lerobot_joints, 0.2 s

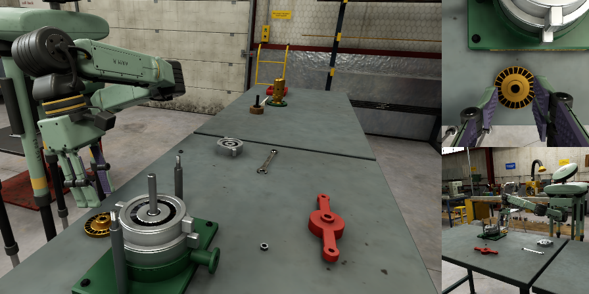R joints 5 109 76 91 85 104 -95, 590 -414 79, 26 -1 -97, -3 -100 0, 40. Torso joints 582. Base. Camera 925 -781 359, -25 89 -38, 96 29 4
{"j1.pos": 4.7, "j2.pos": 109.3, "j3.pos": 76.4, "j4.pos": 91.3, "j5.pos": 85.1, "j6.pos": 104.1, "j7.pos": -95.2, "grip.pos": 33, "t1.pos": 581.5, "forward.pos": 0.0, "left.pos": 0.0, "turn_left.pos": 0.0}

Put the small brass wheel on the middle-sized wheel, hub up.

{"j1.pos": 4.6, "j2.pos": 109.2, "j3.pos": 76.5, "j4.pos": 91.6, "j5.pos": 85.1, "j6.pos": 104.0, "j7.pos": -95.4, "grip.pos": 33, "t1.pos": 582.6, "forward.pos": 0.0, "left.pos": -0.2, "turn_left.pos": 0.0}
